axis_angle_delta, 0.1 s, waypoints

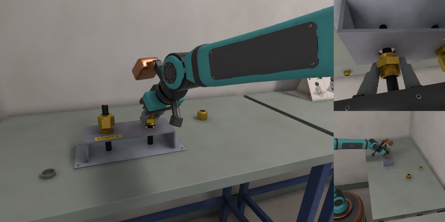R 553 297 96, 58 35 -73, -52 85 0, 38. Camera -74 308 350, 93 -9 -35, -10 -100 1

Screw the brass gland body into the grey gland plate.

position: -0.1 0.0 -0.5; rotation: -0.24 0.08 -0.97 0.6; gripper: 0.0
